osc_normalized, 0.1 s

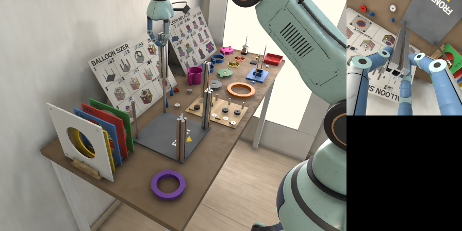R 605 -199 339, 2 -3 -100, -2 100 -3, 16, tips 0 -27 151, 7 8 147, -7 8 147. Base. Camera 101 562 690, 41 -68 -60, -86 -51 0

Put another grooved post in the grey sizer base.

[0.002, -0.001, -0.081, 0.000, 0.000, 0.000, 0.97, 0.000, 0.000, 0.000, 0.000, 0.000, 0.000, 0.000, 0.000, 0.000, 0.000, 0.000, 0.000]
